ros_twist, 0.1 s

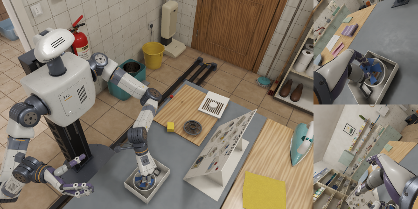R 520 -271 417, 53 84 13, 84 -54 2, 96, tips 15 -12 123, 21 106 124, 4 106 125, -13 107 122, -28 104 102. L 586 -50 90, -1 0 -100, -86 51 1, 20, tips 15 -28 124, 24 -62 125, 7 -64 125, -10 -42 56, -22 -42 51. Base. Camera 922 -442 1156, -39 56 -74, 81 58 2

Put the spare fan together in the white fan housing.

right_twist: {linear: {x: 0.000, y: 0.000, z: 0.000}, angular: {x: 0.00, y: 0.00, z: 0.00}}
right_gripper: {position: 0.096}
right_thumb: {thumb_x: 0.000, thumb_y: 0.000, thumb_z: 0.000}
right_index: {index_x: 0.000, index_y: 0.000, index_z: 0.000}
right_middle: {middle_x: 0.000, middle_y: 0.000, middle_z: 0.000}
right_ring: {ring_x: 0.000, ring_y: 0.000, ring_z: 0.000}
right_little: {little_x: 0.000, little_y: 0.000, little_z: 0.000}
left_twist: {linear: {x: 0.004, y: -0.001, z: -0.028}, angular: {x: 0.00, y: 0.00, z: 0.00}}
left_gripper: {position: 0.005}
left_thumb: {thumb_x: 0.000, thumb_y: 0.000, thumb_z: 0.000}
left_index: {index_x: 0.000, index_y: 0.000, index_z: 0.000}
left_middle: {middle_x: 0.000, middle_y: 0.000, middle_z: 0.000}
left_ring: {ring_x: 0.000, ring_y: 0.000, ring_z: 0.000}
left_little: {little_x: 0.000, little_y: 0.000, little_z: 0.000}
cmd_vel: {linear: {x: 0.000, y: 0.000}, angular: {z: 0.00}}
